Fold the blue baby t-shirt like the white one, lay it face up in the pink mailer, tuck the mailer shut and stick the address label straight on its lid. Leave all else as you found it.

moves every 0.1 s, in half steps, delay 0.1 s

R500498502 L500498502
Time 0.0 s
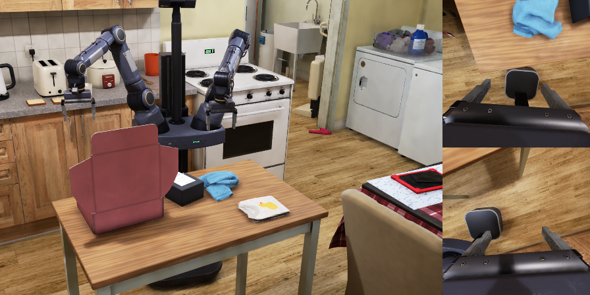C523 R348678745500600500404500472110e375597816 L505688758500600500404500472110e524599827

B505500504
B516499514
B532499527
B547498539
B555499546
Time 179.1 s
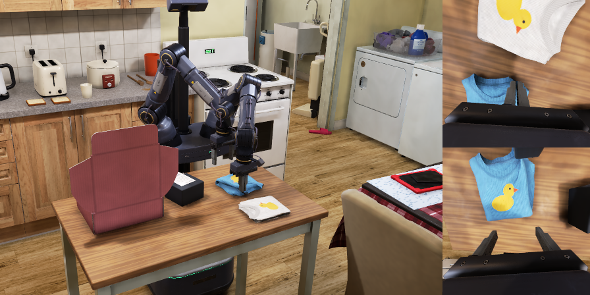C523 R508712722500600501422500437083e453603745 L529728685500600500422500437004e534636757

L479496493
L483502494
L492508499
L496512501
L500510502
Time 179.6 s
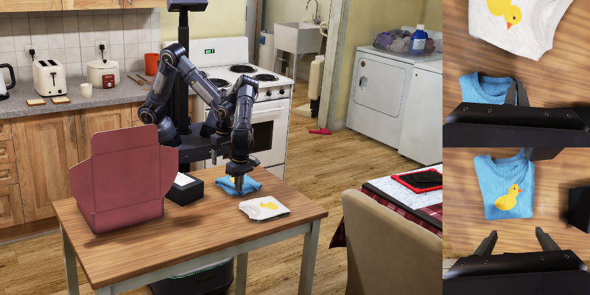C523 R508712721500600501422500437083e453603745 L525728684500600500422500437004e531637755

L500504502
hold
hold
L496500501
L494502501
L494504499
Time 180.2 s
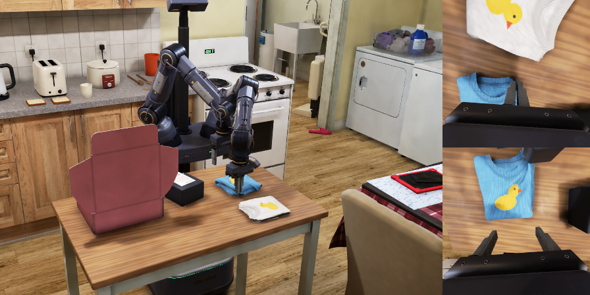C523 R508712721500600501422500437083e453603745 L525729684500600500422500437004e531637755

L494504501
L496502501
hold
hold
hold
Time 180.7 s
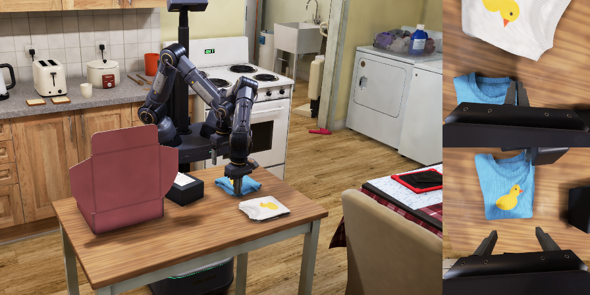C523 R508712721500600501422500437083e453603745 L524730683500600500422500437004e531638754

L498500502500500500512
L496500501500500500517
L494498499e506510497
L494498497e510512497
L494498497e507514495
L494498497e503512496
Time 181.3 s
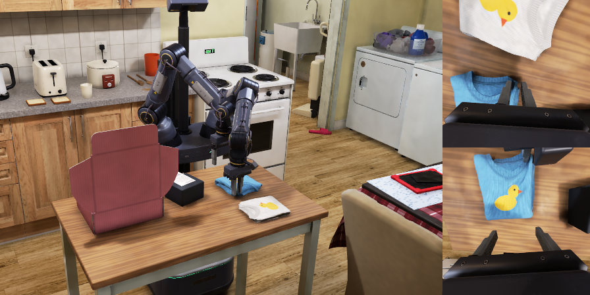C523 R508712721500600501422500437083e453603745 L523730682500600500422500437021e532639754

L496500499e504508497
hold
hold
hold
hold
hold
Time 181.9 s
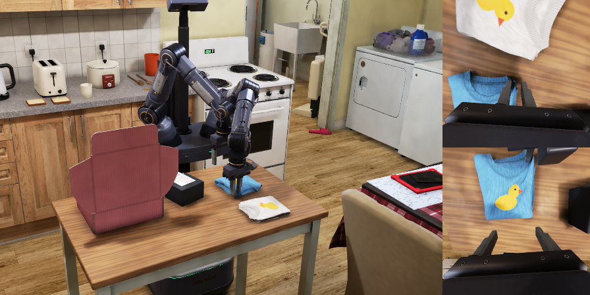C523 R508713721500600501422500437083e453603744 L522730682500600500422500437021e532640753

L500484500
L500470500
L500460500
L502458502500498500506
L507454505
L511452511500500500510
